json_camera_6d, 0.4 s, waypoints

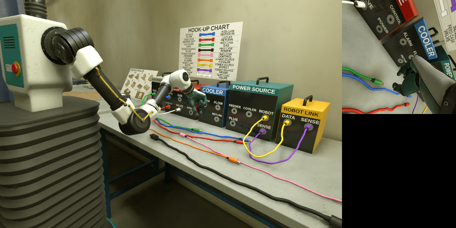R 146 -7 1023, 28 95 12, 60 -27 76, 12, tips 15 28 124, 15 66 125, 7 44 74, -10 40 66, -22 39 60. Base. Camera 377, 3 -96 -28
{"arm": {"position": [0.146, -0.007, 1.023], "rotation": [-0.754, 0.138, 0.642, 0.596, -0.267, 0.758], "gripper": 0.012, "thumb": [0.015, 0.028, 0.124], "index": [0.015, 0.066, 0.125], "middle": [0.007, 0.044, 0.074], "ring": [-0.010, 0.040, 0.066], "little": [-0.022, 0.039, 0.060]}, "base": [0.000, 0.000, 0.000]}

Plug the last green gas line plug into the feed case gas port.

{"arm": {"position": [0.148, 0.025, 1.027], "rotation": [-0.839, 0.283, 0.464, 0.406, -0.240, 0.882], "gripper": 0.012, "thumb": [0.016, 0.027, 0.124], "index": [0.015, 0.066, 0.125], "middle": [0.007, 0.044, 0.074], "ring": [-0.010, 0.040, 0.066], "little": [-0.021, 0.039, 0.059]}, "base": [0.000, 0.000, -0.001]}
